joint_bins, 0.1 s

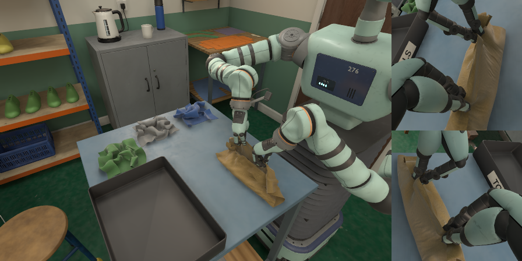R joints 69 49 -52 115 96 -96 75, 456 -64 103, -28 0 -96, 82 53 -23, 0, tips 13 34 106, 19 43 106, 3 42 107. L joints 50 21 -27 112 93 -129 71, 450 32 87, -28 0 -96, -76 62 22, 0, tips 13 -37 105, 19 -44 106, 3 -41 106. Torso joints 201. Base. Camera 881 332 576, -42 -68 -60, -85 53 -1

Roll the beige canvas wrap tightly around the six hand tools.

131 125 128 114 136 127 120 0 128 128 128 128 128 128 128 128 128 132 125 132 117 134 124 126 0 128 128 128 128 128 128 128 128 128 128 128 128 128
